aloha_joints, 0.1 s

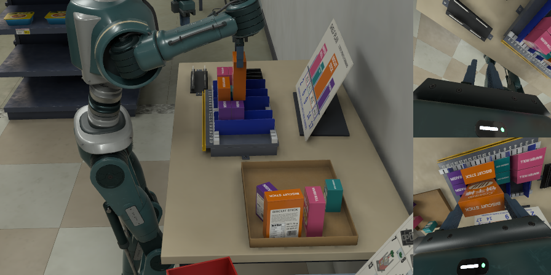R joints 109 15 -99 97 -72 84 93, 416 -4 1115, 0 -1 -100, 25 97 -1, 89. L joints 90 84 -78 131 98 -99 54, 316 330 1102, 0 0 -100, 11 -99 0, 24. Torso joints 479. Base. Camera -88 -1566 1797, 21 83 -51, 97 -26 -3
[1.576, 1.466, -1.358, 2.286, 1.716, -1.735, 0.947, 0.22, 1.898, 0.267, -1.734, 1.684, -1.263, 1.472, 1.626, 0.81, 0.479, 0.000, 0.000, 0.000]

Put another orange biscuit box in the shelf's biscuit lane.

[1.576, 1.467, -1.358, 2.286, 1.716, -1.735, 0.947, 0.22, 1.866, 0.269, -1.759, 1.704, -1.300, 1.435, 1.640, 0.78, 0.479, 0.000, 0.000, 0.000]
